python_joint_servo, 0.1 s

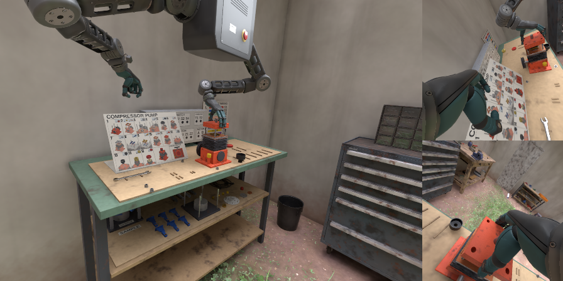R joints -25 48 -29 133 55 -101 -116, 104 -215 238, 1 0 -100, -97 25 -1, 96, tips 15 -9 123, 21 107 122, 4 106 125, -13 106 122. L joints 30 70 -56 132 74 -50 -23, 341 160 361, -1 0 -100, -26 97 0, 30, tips 15 -16 107, 16 -78 108, 6 -44 74, -10 -40 66. Torso joints 700. Base. Camera -484 791 425, 51 -83 -24, -84 -53 6
right.servo_j([-0.442, 0.830, -0.499, 2.322, 0.967, -1.768, -2.020])
right.gripper.move(0.096)
right.move_thumb(0.015, -0.009, 0.123)
right.move_index(0.021, 0.107, 0.122)
right.move_middle(0.004, 0.106, 0.125)
right.move_ring(-0.013, 0.106, 0.122)
left.servo_j([0.516, 1.226, -0.976, 2.312, 1.299, -0.865, -0.396])
left.gripper.move(0.030)
left.move_thumb(0.015, -0.016, 0.107)
left.move_index(0.016, -0.078, 0.108)
left.move_middle(0.006, -0.044, 0.074)
left.move_ring(-0.010, -0.040, 0.066)
torso.move(0.700)
base.move(0.000, 0.000, 0.000)

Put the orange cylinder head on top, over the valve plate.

right.servo_j([-0.446, 0.832, -0.502, 2.318, 0.959, -1.752, -2.028])
right.gripper.move(0.085)
right.move_thumb(0.015, 0.052, 0.117)
right.move_index(0.021, 0.075, 0.127)
right.move_middle(0.005, 0.084, 0.126)
right.move_ring(-0.012, 0.095, 0.124)
left.servo_j([0.516, 1.225, -0.977, 2.312, 1.298, -0.865, -0.396])
left.move_ring(-0.010, -0.040, 0.065)
